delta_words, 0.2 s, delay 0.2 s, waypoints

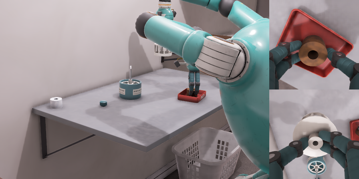R 136 253 1696, -1 100 0, 77 0 -63, 15, tips 0 -16 145, 12 15 146, -12 16 146. L 254 437 1511, 1 100 0, -1 0 100, 38, tips 0 27 145, 12 -28 146, -12 -28 146. Base. Camera 1206, 0 28 96, 100 -2 0

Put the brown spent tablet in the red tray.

R right 0 cw 1 close 14t500513495i500491497m500489496 L left 41 up 51 near 11 tipaway 1 ccw 10 open 20t500513500i500487500m500487500 B500500500
